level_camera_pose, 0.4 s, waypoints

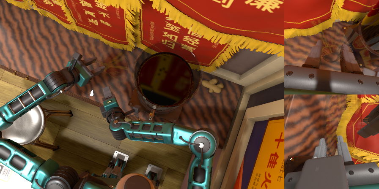R -147 1105 173, -29 63 73, -22 -78 58, 27. L -187 1067 281, 57 68 47, 67 -4 -74, 41. Camera 1267, -1 99 15, 100 1 0
R463776293471563573478422558027 L453767320557568547567496426041

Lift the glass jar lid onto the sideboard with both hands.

R464796293473565571476424561024 L454786321557568546567494426031
